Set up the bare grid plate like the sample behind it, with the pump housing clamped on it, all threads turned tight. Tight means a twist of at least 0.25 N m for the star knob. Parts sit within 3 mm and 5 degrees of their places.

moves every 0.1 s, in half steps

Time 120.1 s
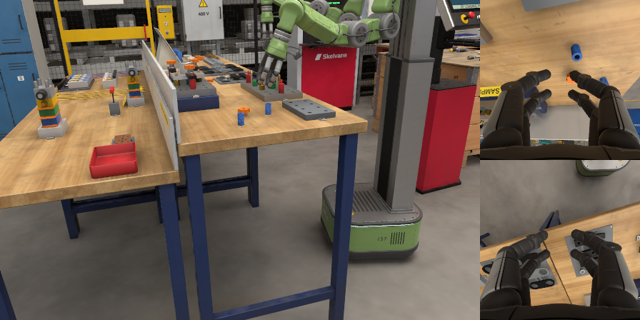C522 R536544799500600500501500400036t518474646i518526647m482526647r482474647e602506768 L520564582461592498508502400029t518523647i518478646m482478646r482522647e606529623

L499538453497512504500
L501532484
L500522500
L501512502498500501500
L501508502
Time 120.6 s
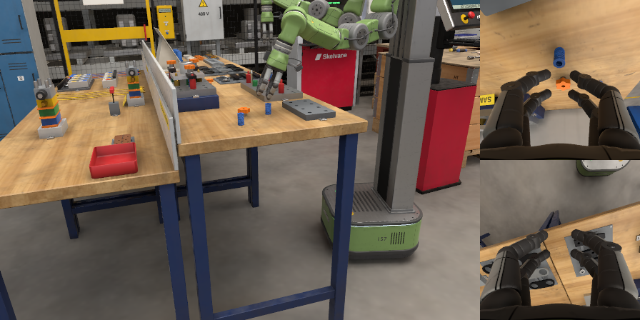C522 R536544799500600500501500400036t518474646i518526647m482526647r482474647e602506768 L519572575459591500502501400029t518523647i518478646m482478646r482522647e606531620

hold
L501502502
hold
hold
hold
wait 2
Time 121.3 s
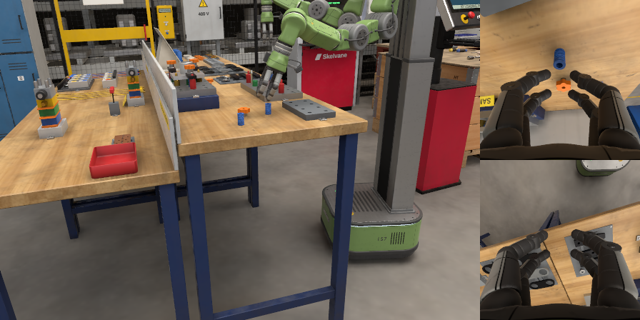C522 R536544799500600500501500400036t518474646i518526647m482526647r482474647e602506768 L519573575459591499502500400029t518523647i518478646m482478646r482522647e606531620

L503498501
hold
L502498504
hold
L503498501
L502500499
L501514502
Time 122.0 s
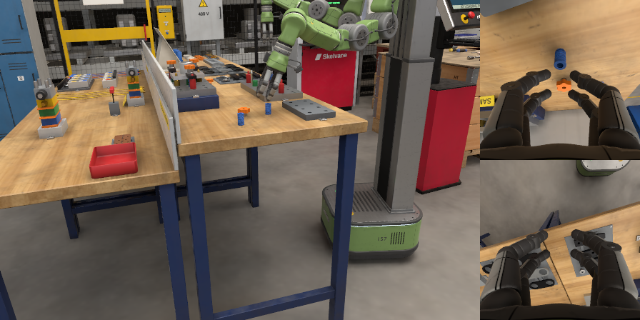C522 R536544799500600500501500400036t518474646i518526647m482526647r482474647e602506768 L519573576459591499502500400029t518523647i518478646m482478646r482522647e606531620

L500530504500502500500t500497500i500502500m500502500r500497500
L502538504t500492500i500508500m500508500r500492500
L503534501t500498500i500502500m500502500r500498500
L503522501t500494498i500509497m500509497r500491497
Lt501500500i500501500m500503500r500496500
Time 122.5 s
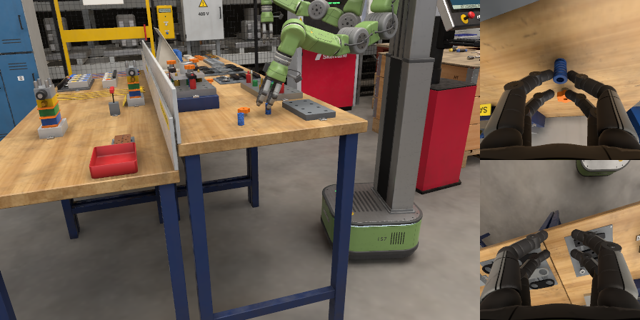C522 R536544799500600500501500400036t518474646i518526647m482526647r482474647e602506768 L519581576460591500501500400018t518517646i518483646m482485645r482515645e607534621

Li500499501m500503501
Lm500501502r500498502
Lt500498499i500503499m500501499r500498499
Lt500492497i500512496m500509496r500490496
Lt500487495i500519492m500516492r500484492
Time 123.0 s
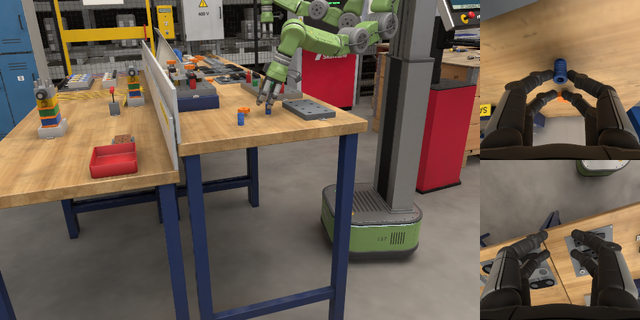C522 R536544799500600500501500400036t518474646i518526647m482526647r482474647e602506768 L519581576460591500501500400017t519517646i518484646m482491644r482508644e607534621

Lt500485495i500520492m500517493r500484493
L503494501m500512495
L502472504
L503448510497504499500
L507432532498516496500i500520492
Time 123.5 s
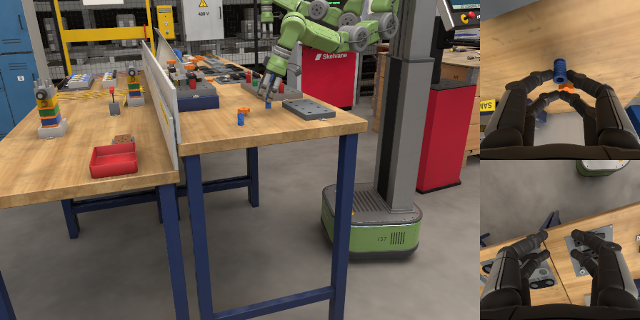C522 R536543799500600500501500400036t518474646i518526647m482526647r482474647e602506768 L519574578460592500499499400016t519515646i518484646m482494643r482505643e606533621

L512430559499528494500
L518442592498544492500
L523458616497558490500
L526470630498566492500
L528472634501568493500
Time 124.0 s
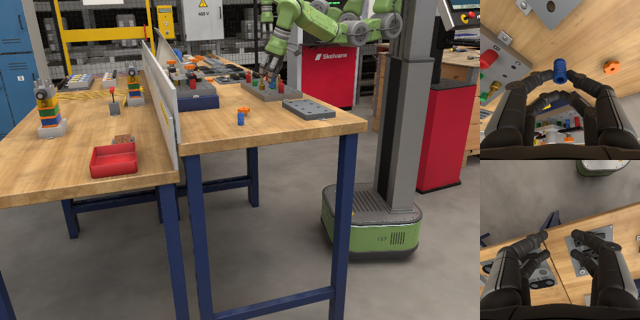C522 R536544799500600500501500400036t518474646i518526647m482526647r482474647e602506768 L524562605469594514454498411016t519515646i518484646m482494643r482505643e608529629

L530474633504568494500
L532474632505568497500
L533474631507568501500
L532474629508566503500
L531478619511562503500
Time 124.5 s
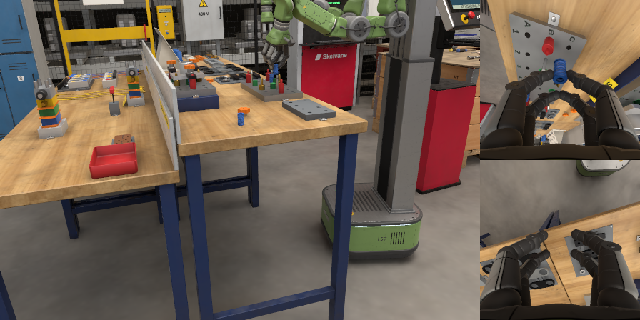C522 R536544799500600500501500400036t518474646i518526647m482526647r482474647e602506768 L532555640483593532412500453016t519515646i518484646m482494643r482505643e612525639

L529488600511554503500
L518502561508534503500
L507514523
L503516505
L503512501
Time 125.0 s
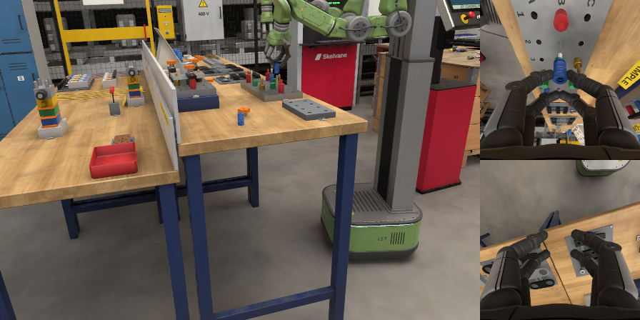C522 R536544799500600500501500400036t518474646i518526647m482526647r482474647e602506768 L535556652488592538404500471016t519515646i518484646m482494643r482505643e614525642

L504508500
L504504498500502500500
L502500499
hold
hold
hold
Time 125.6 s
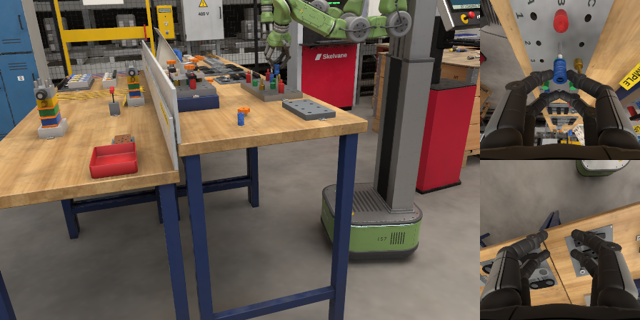C522 R536544799500600500501500400036t518474646i518526647m482526647r482474647e602506768 L535557652489592539404500472016t519515646i518484646m482494643r482505643e614526642

hold
hold
L504500498
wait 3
L502500499
L502504499
L502506499
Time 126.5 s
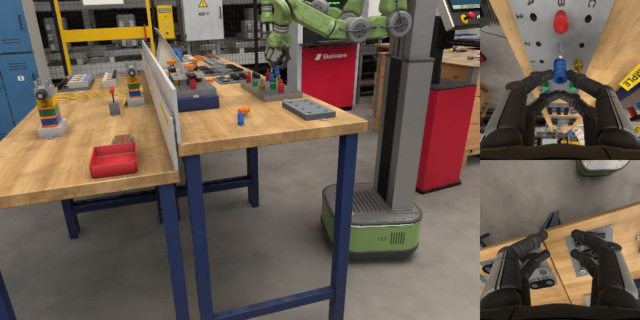C522 R536544799500600500501500400036t518474646i518526647m482526647r482474647e602506768 L535558651489592539404500472016t519515646i518484646m482494643r482505643e614526642

L503506501
L503506501
L502508499
hold
hold
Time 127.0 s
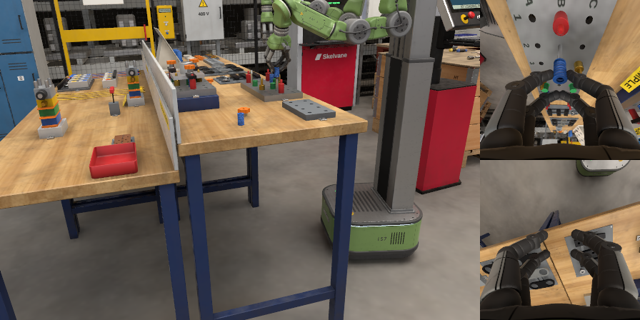C522 R536544799500600500501500400036t518474646i518526647m482526647r482474647e602506768 L535560652489592539404500472016t519515646i518484646m482494643r482505643e614527642

hold
L504516500
L504532500
L502540499
L502540499
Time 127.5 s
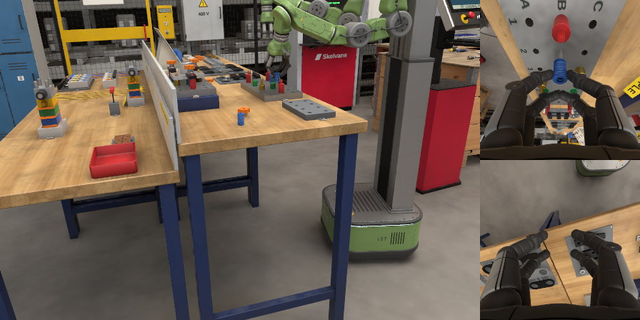C522 R536544799500600500501500400036t518474646i518526647m482526647r482474647e602506768 L535567652489592539404500472016t519515646i518484646m482494643r482505643e615531643

L502540499
L504538498t500490495i500515494m500508496r500492496
L504530498t500496499i500505499m500503499r500497499
L504520500t500501500i500499500m500499500r500501500
L502508499t500501500i500499500m500499500r500501500
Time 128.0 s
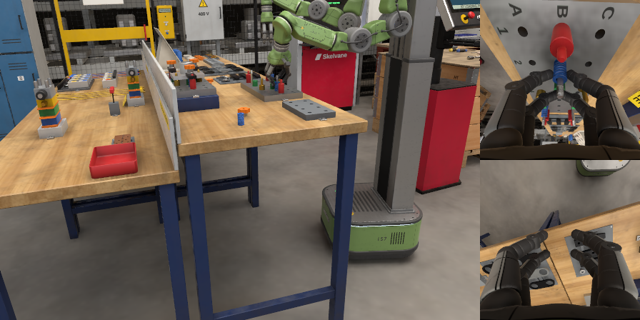C522 R536544799500600500501500400036t518474646i518526647m482526647r482474647e602506768 L536575652489592539404500472019t519517647i518482647m482493644r482507644e616536643

L502502499t500502500i500499500m500498500r500502500
Lt500502500i500498500m500498500r500502500
Lt500506500i500494500m500492501r500508501
Lt500507500i500492500m500487502r500513502
Lt500504500i500495500m500488502r500513502
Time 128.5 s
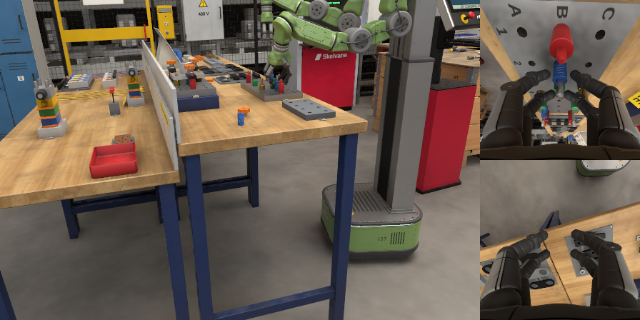C522 R536544799500600500501500400036t518474646i518526647m482526647r482474647e602506768 L536575652489592539404500472032t519524647i518476647m482483645r482517645e616536643

Li500499500m500491502r500509502
Lm500495501r500506501
L502496499
L502480499m500498500
L502462499
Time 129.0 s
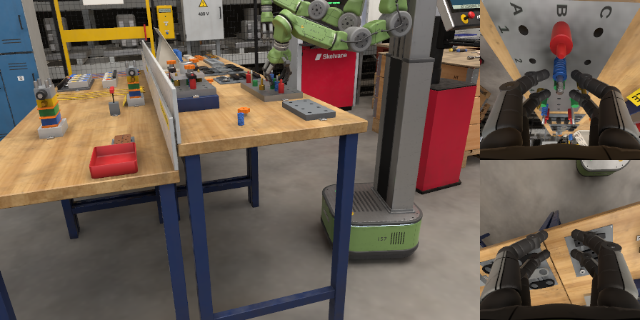C522 R536544799500600500501500400036t518474646i518526647m482526647r482474647e602506768 L536572652489592539404500472033t519524647i518476647m482476646r482524647e616535643

L503442501
L503432501
L502438499
L504456498
L502478499
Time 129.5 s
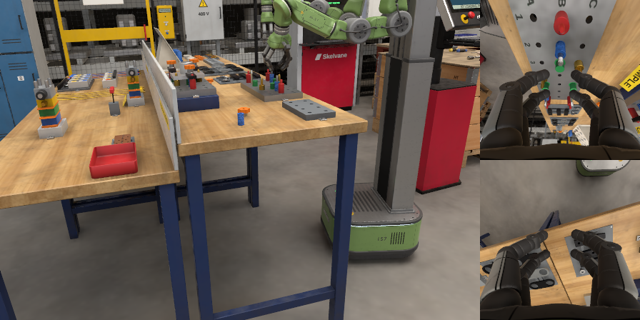C522 R536544799500600500501500400036t518474646i518526647m482526647r482474647e602506768 L536558652489592538404500472033t519524647i518476647m482475646r482524647e614527642

L502492499
hold
hold
B501500500
B508502501
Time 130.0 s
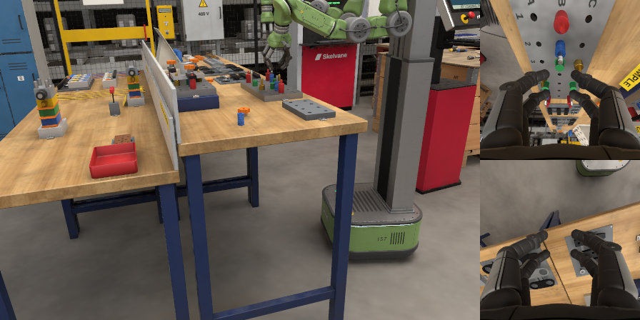C522 R536543799500600500501500400036t518474646i518526647m482526647r482474647e602506768 L536558652489592539404500472033t519524647i518476647m482475646r482524647e614526642

B519504502
B531507502
B539509503
B542510503
B538508503
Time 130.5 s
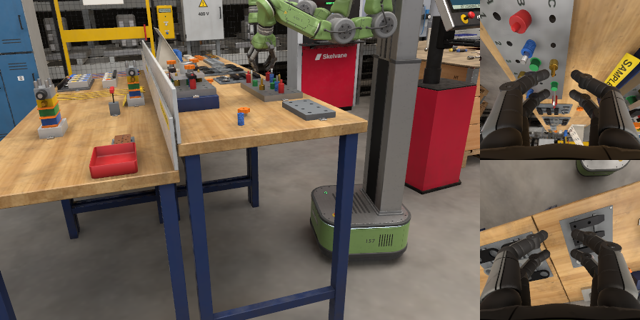C522 R516544793501600500502500400036t518474646i518526647m482526647r482474647e585506763 L517559646489592539404500471033t519524647i518476647m482475646r482524647e598526638

B527506502
B513503501
hold
hold
hold
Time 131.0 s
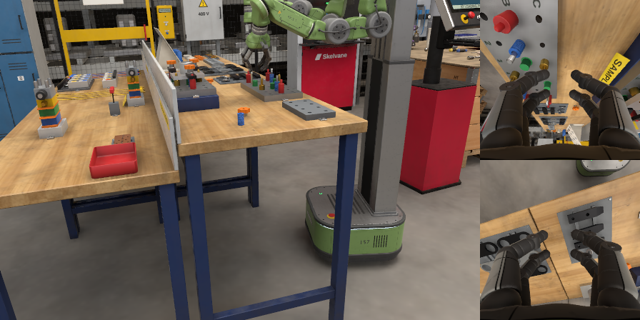C522 R513543792500600500502500400036t518474646i518526647m482526647r482474647e578506761 L514557644488591538404499471033t519524647i518476647m482475646r482524647e592526636

hold
hold
hold
hold
hold
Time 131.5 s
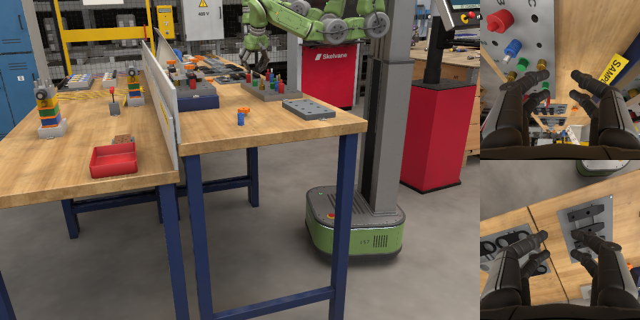C522 R510544791500600500502500400036t518474646i518526647m482526647r482474647e577506761 L512559644489592539404500471033t519524647i518476647m482475646r482524647e591526636

hold
L500500478497492499500t500498500i500501500m500501500r500499500
L490506449496480497500t500497499i500504499m500503499r500497499
L483512419495470496500t500493498i500510497m500509498r500491497
L478514396495462496500t499500500i500501500m500501500r500499500
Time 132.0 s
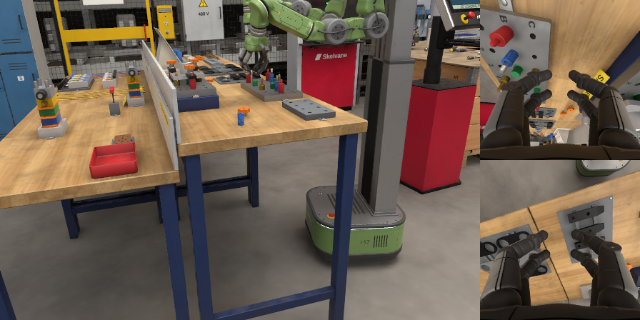C522 R511544792500600500502500400036t518474646i518526647m482526647r482474647e578506761 L510560632485593534410501456022t519519646i518482645m482480645r482519645e590526633

L478514383494456496500t500502501
L481512379492452497500t500503501
L483512379493452499500
L481512379496454500500
L481512379496454502500i500499500
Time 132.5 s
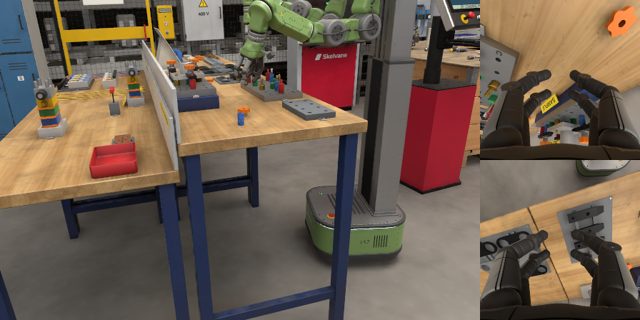C522 R511543792500600500502500400036t518474646i518526647m482526647r482474647e578506761 L504564599475594522436501423028t519522647i518478646m482478646r482522646e585526623

L480514378496452502500
L480514378496452505500
L482512377496452506500
L484510376499452507500
L485510378500454509500
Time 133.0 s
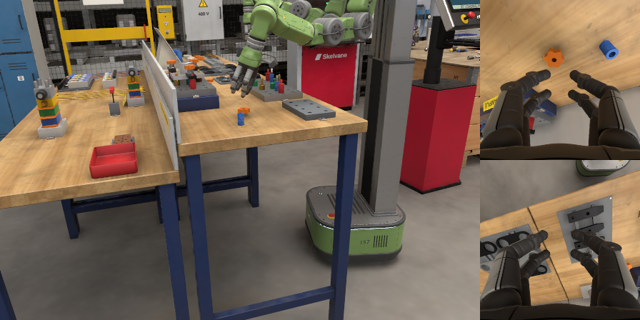C522 R511543791500600500502500400036t518474646i518526647m482526647r482474647e578506761 L498568566466593509474500403029t519522647i518477646m482478646r482522646e580525609

L485510382500454509500
L486512393500458509500
L491512426499472507500
L497512463498484505500
L500508487
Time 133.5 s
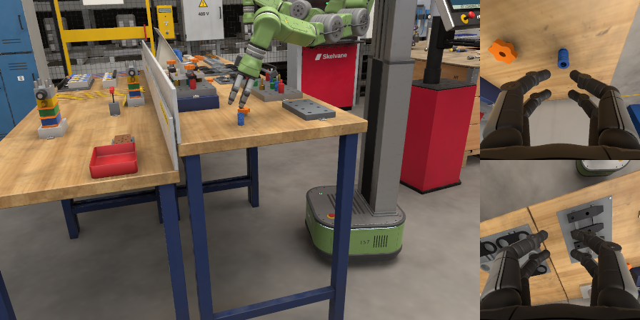C522 R511543791500600500502500400036t518474646i518526647m482526647r482474647e578506761 L495571546460591500500501400029t519522647i518477646m482478646r482522646e577521599

L500502496498496501500
L501500497
L502502499
hold
hold
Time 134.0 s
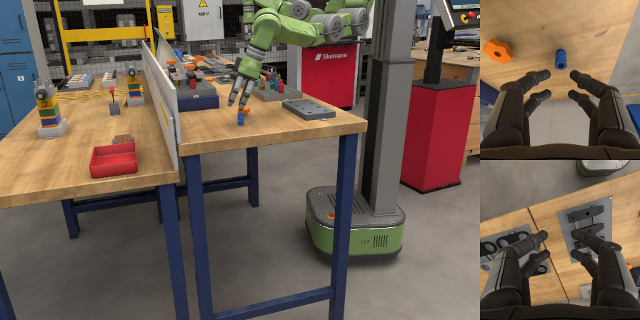C522 R511543791500600500502500400036t518474646i518526647m482526647r482474647e578506761 L495572545460591500502500400029t519522647i518477646m482478646r482522646e576522598

hold
hold
hold
L501496502
L502496504
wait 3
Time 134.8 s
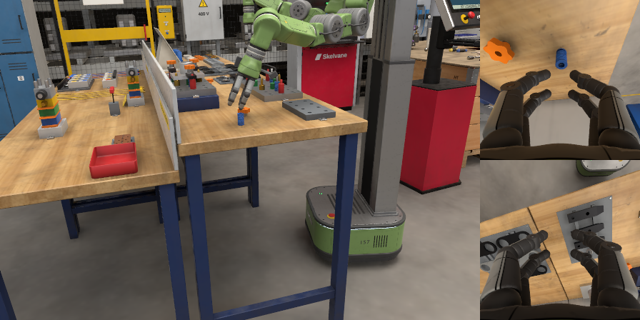C522 R511543791500600500502500400036t518474646i518526647m482526647r482474647e578506761 L495572545460591499502500400029t519522647i518477646m482478646r482522646e576522599

L498510501
L496522500499498503500
L497528499
L501528502t500497500i500502500m500502500r500498500
L503526501t500492500i500508500m500507500r500492500
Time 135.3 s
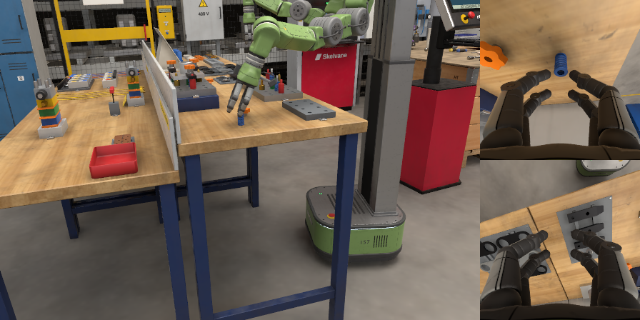C522 R511543791500600500502500400036t518474646i518526647m482526647r482474647e578506761 L494578545459591499502500400026t519521647i518478646m482479646r482521646e576524599

L503524501t500494500i500505500m500505500r500495500
L503512501t500496498i500507498m500506498r500493498
Lt500492497i500513495m500512496r500488496
Lt500487495i500520492m500518493r500482493
L501498502t500487495i500518493m500514494r500486494
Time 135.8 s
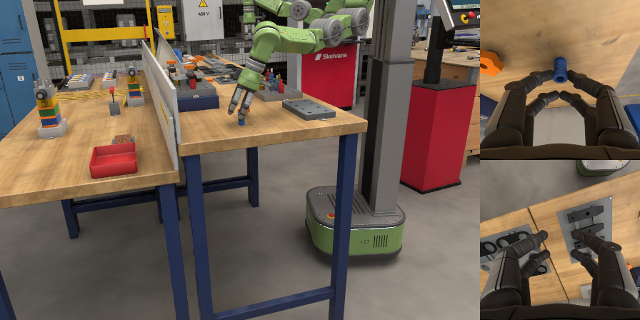C522 R511543791500600500502500400036t518474646i518526647m482526647r482474647e578506761 L494581545459591499502500400016t519515646i518484646m482494642r482506642e576525599

Lt500486495i500519493m500509497r500491496
Lt500488496i500516494m500505498r500495498
Lt500493498i500511497m500500501r500500501
Lt500495498i500509497m500498501r500502501
L503494501
L502476504
